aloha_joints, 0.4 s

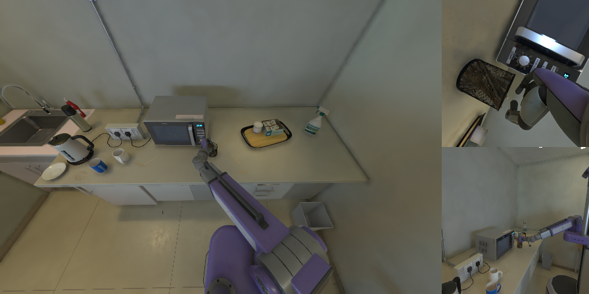R joints -38 67 102 -94 -45 32, 680 273 101, 65 -69 -31, 73 68 2, 3, tips 18 32 104, 18 64 104, 6 36 87, -9 31 77, -18 33 68. Torso joints 697. Base. Camera 31 178 879, 62 5 -78, 8 -100 0
[-0.668, 1.164, 0.102, -1.645, -0.790, 0.556, 0.03, 0.018, 0.032, 0.104, 0.018, 0.064, 0.104, 0.006, 0.036, 0.087, -0.009, 0.031, 0.077, -0.018, 0.033, 0.068, 0.697, 0.000, 0.000, 0.000]

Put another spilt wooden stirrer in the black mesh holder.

[-0.681, 1.214, 0.094, -1.466, -0.938, 0.639, 0.03, 0.018, 0.031, 0.104, 0.019, 0.063, 0.105, 0.006, 0.036, 0.087, -0.009, 0.031, 0.078, -0.018, 0.033, 0.071, 0.697, 0.000, 0.000, 0.000]
